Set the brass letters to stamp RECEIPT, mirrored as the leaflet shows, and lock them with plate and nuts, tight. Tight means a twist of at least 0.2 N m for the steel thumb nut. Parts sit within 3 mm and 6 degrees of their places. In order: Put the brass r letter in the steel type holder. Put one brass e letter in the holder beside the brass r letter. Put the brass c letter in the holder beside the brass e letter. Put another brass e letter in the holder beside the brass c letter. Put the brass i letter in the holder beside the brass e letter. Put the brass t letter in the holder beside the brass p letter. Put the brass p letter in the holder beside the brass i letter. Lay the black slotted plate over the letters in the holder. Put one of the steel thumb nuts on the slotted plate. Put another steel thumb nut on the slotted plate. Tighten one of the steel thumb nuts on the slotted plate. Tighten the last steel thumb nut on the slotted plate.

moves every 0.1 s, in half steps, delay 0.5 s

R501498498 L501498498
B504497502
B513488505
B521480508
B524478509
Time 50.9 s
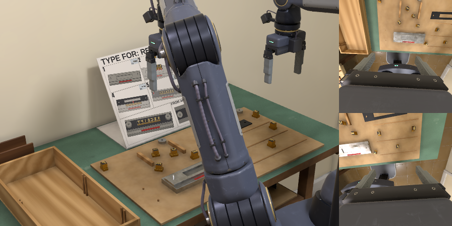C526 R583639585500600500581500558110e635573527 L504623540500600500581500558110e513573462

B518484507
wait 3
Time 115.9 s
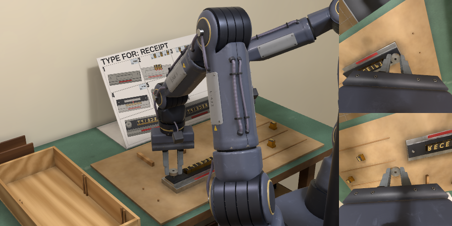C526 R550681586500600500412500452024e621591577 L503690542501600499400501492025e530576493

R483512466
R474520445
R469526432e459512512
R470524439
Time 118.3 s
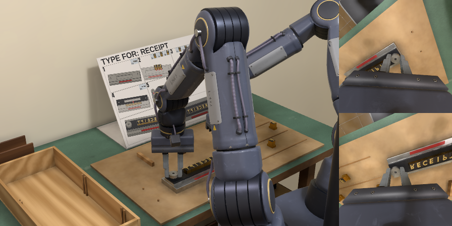C526 R542692570500600500403500474024e609593578 L503692542500600500401500515025e527576493

R503500497500620500500 L501502496501622498500
R503500497500620500500 L501502496501620498500
R503500497500622500500 L501502496500622500500
R503500497500618500500e486488480 L501502496500620500500
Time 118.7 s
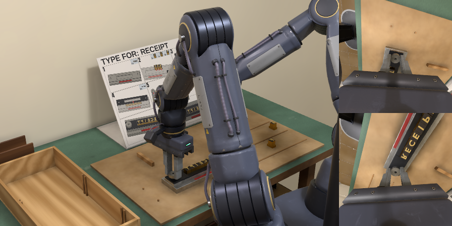C526 R541692570500600500417500556024e606588572 L503692542500600500446500584025e519576490

R504500495500618500500 L501500496500620500500
R504500495498620499500 L501500496500622500500
R504500495498618499500 L500500496500620500500
R504500495498618499500 L500500496500620500500
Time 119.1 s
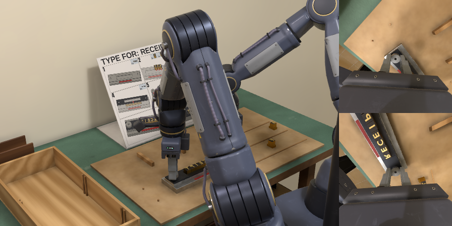C526 R541692570500600500492500600024e603584566 L503692542500600500532500595025e511577487

R503500493498620499500 L500500496500620500500
R503500493498618499500 L500500496500618500500e463518490
R503500493498618499500 L500500496500620500500
R503500493498616499500 L500500496500620500500
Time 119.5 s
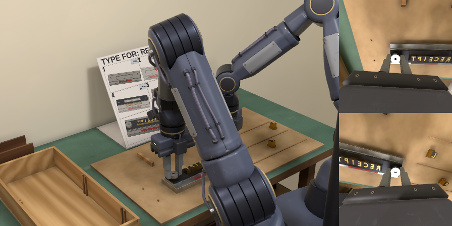C526 R541692571500600500572500569024e600581561 L503692542500600500594500535025e504579484

R500500494498620499500 L500500496500622500500
R500500494500618500500 L500500496500618500500
R500500494500616500500 L500500496500618500500
R500500494500616500500e480498473 L500500496500618500500
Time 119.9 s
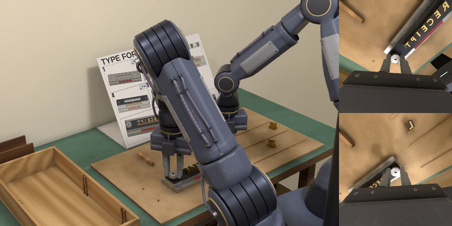C526 R542692571500600500599500488024e597579554 L503692542500600501586500449025e497582482

R500500494500618500500 L500500496500618500500
R500500496499602502500 L500500496500604500500
R500500496500584500510e470500461 L500500496500586500510
R500500496500550500509 L499500497500550500509
